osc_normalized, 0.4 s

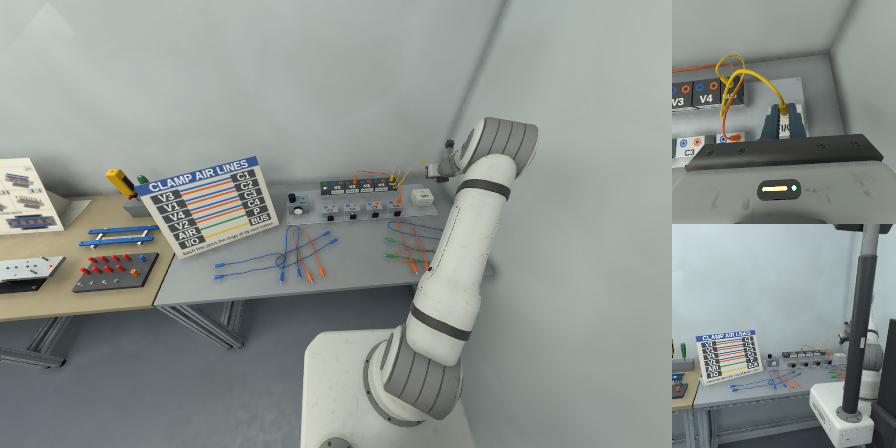R 764 -289 161, 65 1 -76, 2 -100 1, 12. Base. Camera 1 147 755, 65 -3 -76, -4 -100 0

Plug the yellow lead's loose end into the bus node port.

[0.025, -0.016, -0.265, 0.009, -0.112, 0.044, 1.00, 0.000, 0.000, 0.000]
